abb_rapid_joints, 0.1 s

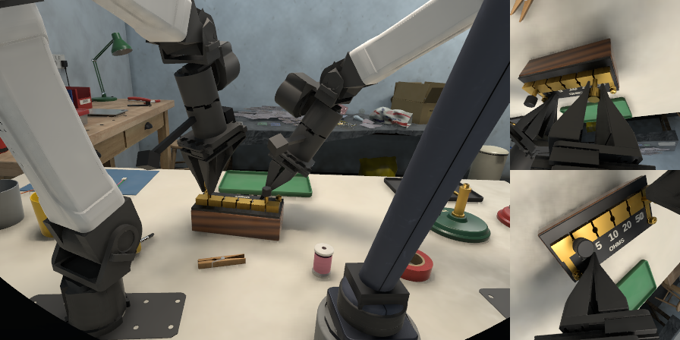R joints 49 19 106 29 75 78, 278 86 60, 8 50 -86, 40 78 49, 0. L joints 28 -16 127 52 85 -14, 263 190 83, 23 -21 -95, 67 74 0, 15. Camera -230 129 294, 94 -5 -34, -4 -100 2
T_ROB_R: MoveAbsJ [49.3,18.7,105.5,29.0,74.7,77.7], vmax, fine, tool0;
T_ROB_R: g_MoveTo 0.0;
T_ROB_L: MoveAbsJ [27.7,-16.3,126.9,51.7,85.4,-13.8], vmax, fine, tool0;
T_ROB_L: g_MoveTo 14.8;

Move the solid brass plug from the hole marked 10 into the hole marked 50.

T_ROB_L: MoveAbsJ [27.7,-16.6,127.6,50.8,85.5,-13.8], vmax, fine, tool0;
T_ROB_L: g_MoveTo 4.8;
